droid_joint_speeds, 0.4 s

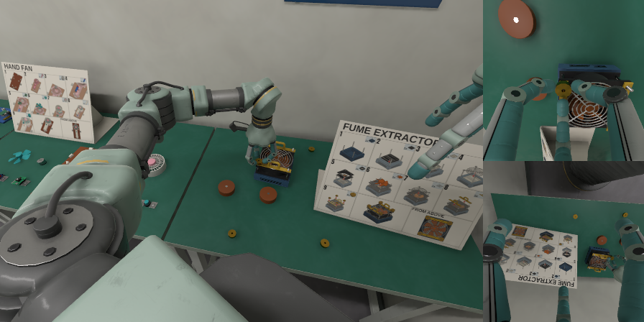R joints 117 20 -85 92 -109 128 121, 448 -56 433, 0 0 -100, 0 100 0, 142, tips 0 -82 147, 71 41 147, -71 41 147. L joints 75 49 -81 86 -133 104 56, 540 327 109, 0 0 -100, 62 78 0, 26, tips 0 21 146, 18 -11 147, -17 -11 146. Torso joints 390. Base. Head 38 46. Camera 90 51 645, 54 43 -72, 62 -79 0

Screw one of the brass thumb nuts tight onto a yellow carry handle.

[0.00, 0.00, 0.00, 0.00, 0.00, 0.00, 0.00, 0.00, 0.000, 0.000, 0.000, 0.000, 0.000, 0.000, 0.000, 0.000, 0.000, -0.22, -0.04, 0.38, 0.00, -0.30, 0.27, 2.06, 0.82, 0.000, 0.000, 0.000, 0.000, 0.000, 0.000, 0.000, 0.000, 0.000, 0.000, 0.000, 0.000, 0.000, 0.00, 0.00]
